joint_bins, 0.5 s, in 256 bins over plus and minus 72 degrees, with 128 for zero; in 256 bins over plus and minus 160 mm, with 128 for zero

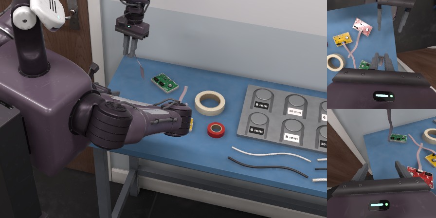R joints 59 10 -103 107 13 -92 -93, 446 111 101, 82 8 -57, 10 -100 0, 80. L joints 116 1 -135 59 -76 57 144, 557 91 208, -25 -2 -97, -10 99 1, 16. Torso joints 771. Base. Camera -649 -872 1398, 60 40 -69, 58 -82 2

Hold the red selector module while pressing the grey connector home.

128 128 127 128 128 127 128 185 129 129 129 130 128 127 129 1 128 104 144 115
